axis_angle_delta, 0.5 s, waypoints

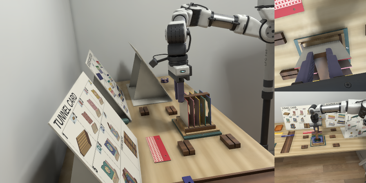R 748 205 926, 0 1 -100, -7 -100 -1, 24. Base. Camera 1051 1068 1235, -17 -94 -29, -98 20 -9

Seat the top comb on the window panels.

position: 0.0 0.0 0.0; gripper: 5.0
